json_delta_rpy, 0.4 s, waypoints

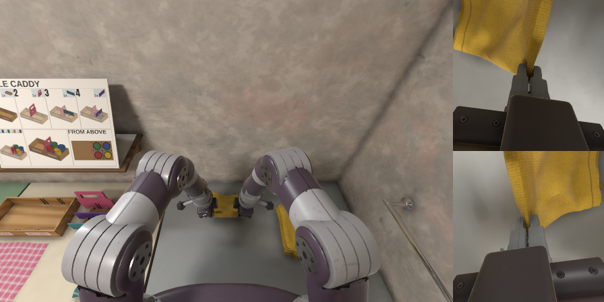R 454 -59 881, 12 14 -98, 99 -2 12, 7. L 454 70 886, 13 -15 -98, -99 -2 -13, 7. Base. Camera 25 0 1668, 72 0 -70, 0 -100 0

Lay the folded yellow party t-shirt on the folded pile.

{"right": {"position": {"x": -1.0, "y": 0.1, "z": 7.2}, "rotation": {"roll": 0.0, "pitch": 0.9, "yaw": 0.1}, "grip": 0.05}, "left": {"position": {"x": -0.4, "y": 0.0, "z": 5.9}, "rotation": {"roll": 0.0, "pitch": 1.0, "yaw": -0.2}, "grip": 0.09}}
